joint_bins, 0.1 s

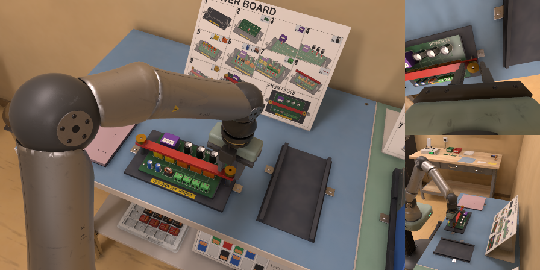R joints -29 21 -51 109 19 59 155, 481 -105 62, 0 0 -100, -10 -99 0, 35. Torso joints 410. Base. Camera -12 -209 760, 61 22 -76, 40 -91 6

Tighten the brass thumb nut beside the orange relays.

135 126 138 128 123 127 89 81 128 128 128 128
